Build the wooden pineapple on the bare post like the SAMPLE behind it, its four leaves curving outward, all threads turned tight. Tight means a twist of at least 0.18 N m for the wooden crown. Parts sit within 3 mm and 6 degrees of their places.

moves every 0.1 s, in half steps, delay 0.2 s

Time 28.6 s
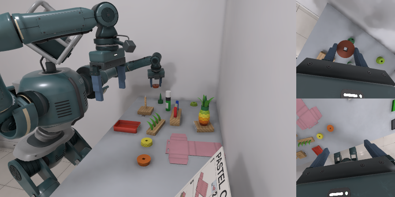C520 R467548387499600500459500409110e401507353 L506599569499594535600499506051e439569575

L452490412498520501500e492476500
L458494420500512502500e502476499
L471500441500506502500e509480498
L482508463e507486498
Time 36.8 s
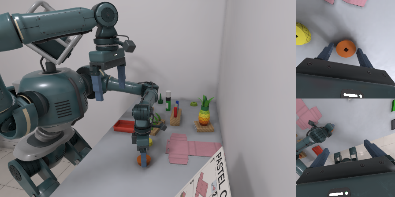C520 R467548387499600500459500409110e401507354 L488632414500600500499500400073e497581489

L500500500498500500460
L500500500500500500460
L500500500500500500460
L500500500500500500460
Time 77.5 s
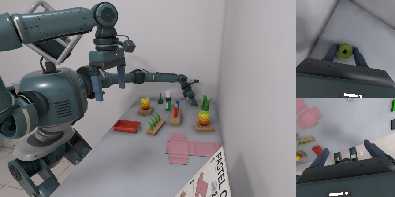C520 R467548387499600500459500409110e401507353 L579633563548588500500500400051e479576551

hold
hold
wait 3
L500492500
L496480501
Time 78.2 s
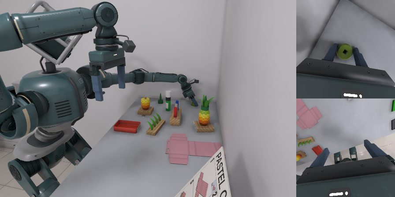C520 R467548387499600500459500409110e401507353 L579633563549587500500500400051e479576551

L476460504500502500500
L451450506500506500500
L423448512500518500500
L406454512500530500500
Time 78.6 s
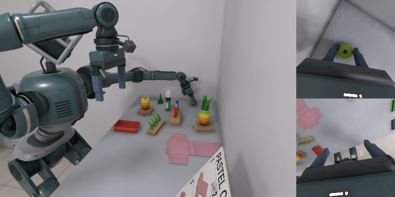C520 R467549386499600500459500409110e401507353 L576628563548588500499500400051e476574554

L396458511500546502500
L395464507500558502500
L393466500500562500500e412472540
L391466492500562500500
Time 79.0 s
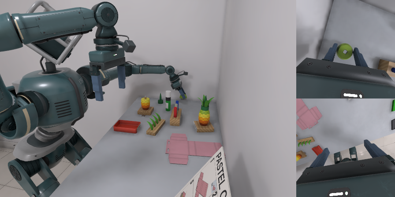C520 R467548387499600500459500409110e401507354 L556618565546588487473500404051e458567568

L389464483500564502500
L393464476501564502500
L396464464500564502500
L398464456500564502500
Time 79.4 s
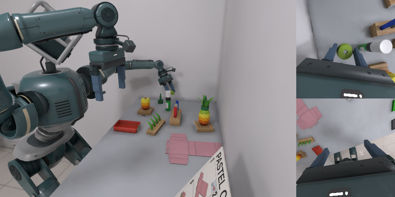C520 R467548387499600500459500409110e401507354 L533611563536588468434500425051e439562575

L399466448500564502500
L403466441500562500500
L407468434500556500500
L412470433498546501500
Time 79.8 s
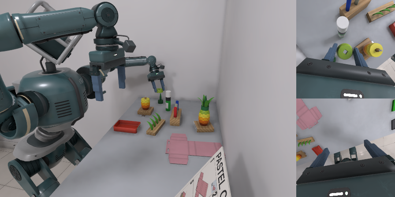C520 R467548387499600500459500409110e401507354 L512603554519588456408500462051e427559577

L418478439498530501500e455502499
L432488448498516501500e453506499
L455502464
L476512480
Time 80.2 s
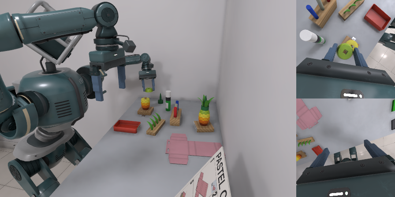C520 R467548387499600500459500409110e401507354 L494598541506588452401500488051e417559577

L492510492500500500500
hold
hold
L500500500
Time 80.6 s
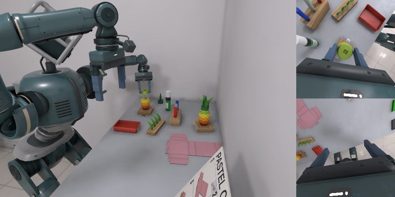C520 R467548387499600500459500409110e401507354 L489599537505587452401500490051e412559576

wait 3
L500508498500500502500
L501516494
L503524495500502502500
L502528499
L500530500
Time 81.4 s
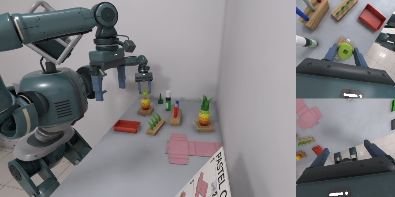C520 R467548387499600500459500409110e401507353 L489601537504587451401499490051e413559576

L500528502
L500524502
L501522504
L501512504
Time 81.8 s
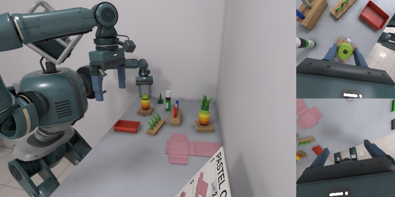C520 R467548386499600500459500409110e401507353 L489607536503587451400499491051e413560577

L499506504
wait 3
L501506504502500500513
hold
hold
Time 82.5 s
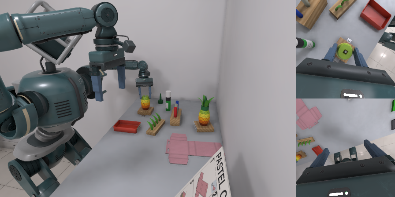C520 R467549386499600500459500409110e401507353 L489609536504587450400499491051e413560577

L500500500500500500500
L498492500
L500484500
L504470501
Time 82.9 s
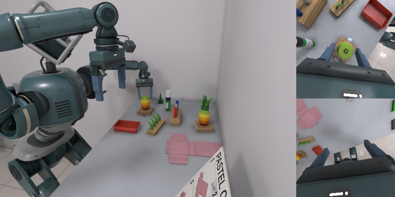C520 R467548387499600500459500409110e401507354 L489610536503587451400499491064e413560577

L510456502
L521456507504490501500
L532470512512472503500
L537486515517456504497
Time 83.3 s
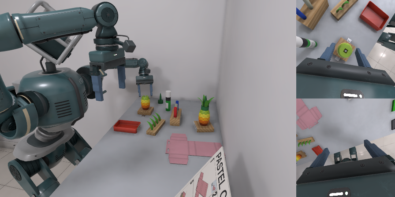C520 R467548387499600500459500409110e401507354 L490604537503587451400499491064e414559577

L535496517521446505500
L529500515523440508500e515480498
L527502515524438512500e527484498
L525504516521438515500
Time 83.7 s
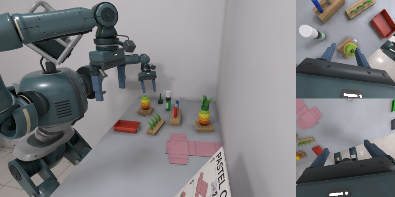C520 R467548387499600500459500409110e401507354 L497600540513592464407498463061e417556576

L523506514518440517500
L523504514516440518497
L521506514516440520500
L523512514512448519500
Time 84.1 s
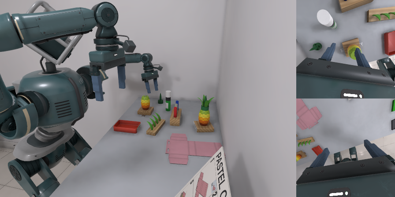C520 R467548387499600500459500409110e401507354 L502601543513598486432499426061e424552576

L532518514508458516500
L530522512504474509500
L521524507
L507518504500498500500
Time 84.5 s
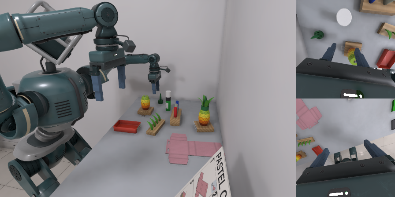C520 R467548387499600500459500409110e401507354 L508603546502600499465500406058e437554574

L502508500
hold
hold
B500500504
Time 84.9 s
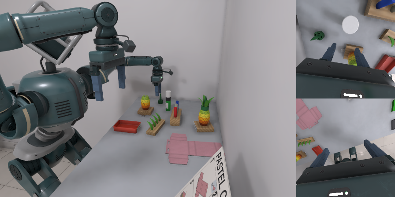C520 R467548387499600500459500409110e401507354 L511607547500600500470500405058e440555574

B500499517
B501498535
B501497552
B501496562
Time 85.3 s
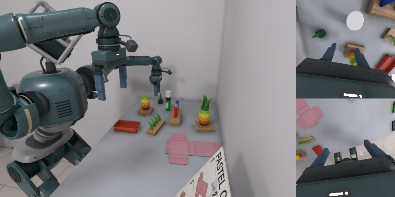C520 R469548389499600500462500408110e403507354 L507606551500600500473500404058e438555575

B501496565
B501496562
B501497552
B501497537
